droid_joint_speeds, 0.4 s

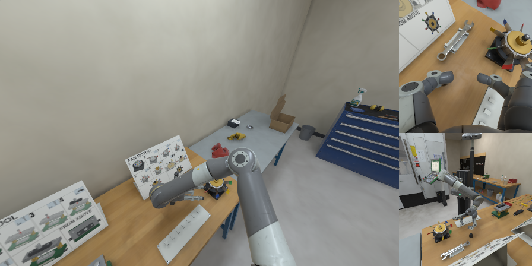R joints -8 67 63 110 101 -102 63, 534 378 99, 67 -15 -73, -8 -99 13, 47, tips 0 -37 158, 30 124 157, 0 34 160, -30 124 157. Torso joints 840. Base. Camera 28 175 870, 82 17 -54, 20 -98 0

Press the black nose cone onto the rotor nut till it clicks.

[0.08, 0.19, -0.14, 0.44, -1.20, 0.20, -0.29, 0.69, 0.000, 0.000, 0.000, 0.000, 0.000, 0.000, 0.000, 0.000, 0.000, 0.000, 0.000, 0.000, 0.001, 0.000, 0.000, 0.000]
